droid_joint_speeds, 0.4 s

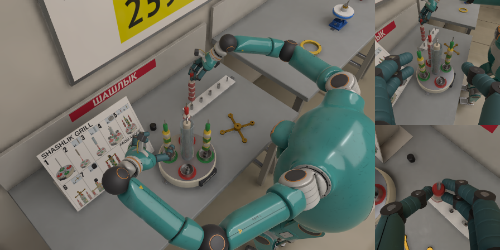R joints 72 51 -39 91 -114 74 -73, 632 -148 240, 52 31 -80, 51 -86 0, 10, tips 0 -14 146, 12 14 146, -12 13 147. L joints 68 83 -25 69 -35 97 -153, 472 345 450, 9 -88 -47, -100 -10 0, 73, tips 0 45 146, 12 -44 147, -12 -44 147. Torso joints 473. Base. Camera 91 804 1334, 31 -51 -80, -86 -51 0

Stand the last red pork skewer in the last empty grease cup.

[0.08, 0.09, 0.13, 0.34, 0.16, 0.25, 0.10, 1.00, 0.000, 0.006, -0.002, 0.000, -0.004, -0.002, 0.000, -0.003, -0.002, 0.00, 0.00, 0.00, 0.01, 0.00, 0.00, 0.00, 0.42, 0.000, 0.000, 0.000, 0.000, 0.000, 0.000, 0.000, 0.000, 0.000, 0.000, 0.000, 0.000, 0.000]
